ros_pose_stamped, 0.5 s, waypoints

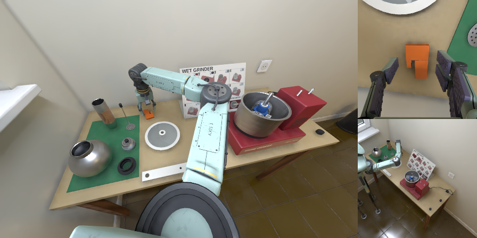R 745 274 846, 7 5 -100, -53 85 0, 66. Base. Head 8 47. Camera 235 11 1346, 68 9 -73, 14 -99 0
pose: {position: {x: 0.7453, y: 0.2738, z: 0.8460}, orientation: {x: -0.276, y: 0.960, z: 0.012, w: 0.039}}
gripper: {position: 0.0657}
base: {forward: 0.0000, left: 0.0000, turn_left: 0.000}
head: {pan: 0.139, tilt: 0.821}

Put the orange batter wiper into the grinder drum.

pose: {position: {x: 0.7476, y: 0.2758, z: 0.8014}, orientation: {x: -0.275, y: 0.961, z: 0.013, w: 0.039}}
base: {forward: 0.0000, left: -0.0002, turn_left: 0.000}
head: {pan: 0.140, tilt: 0.820}
